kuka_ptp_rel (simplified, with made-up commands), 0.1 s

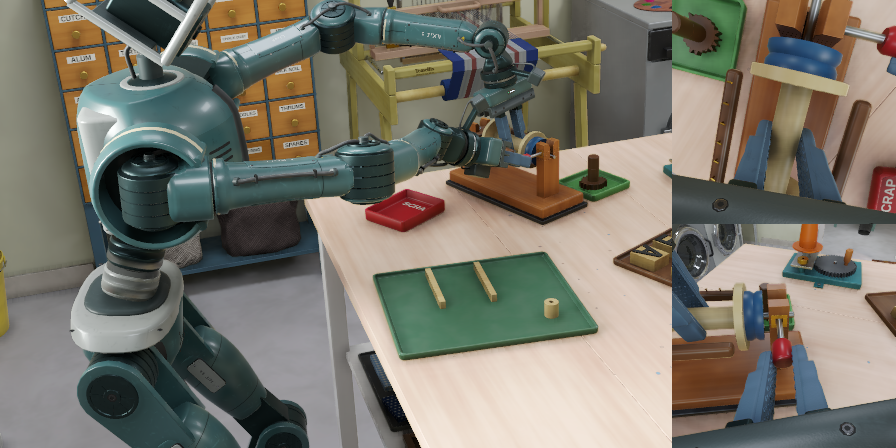R joints 87 -8 -102 62 -153 42 65, 640 191 123, 80 42 -42, 54 -81 22, 16. L joints 105 31 -120 51 -65 70 -42, 649 303 118, 19 -7 -98, -82 -56 -12, 23. Torso joints 380. Base. Camera 348 -1588 854, -3 91 -42, 100 -1 -8

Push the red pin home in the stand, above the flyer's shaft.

R: PTP_REL {A1 -0.14, A2 -0.93, A3 0.01, A4 -2.13, A5 0.74, A6 -1.03, A7 -0.93}
R: GRIP(7.1)
L: PTP_REL {A1 0.26, A2 0.23, A3 -0.05, A4 0.56, A5 -0.09, A6 -0.01, A7 0.28}
L: GRIP(9.6)
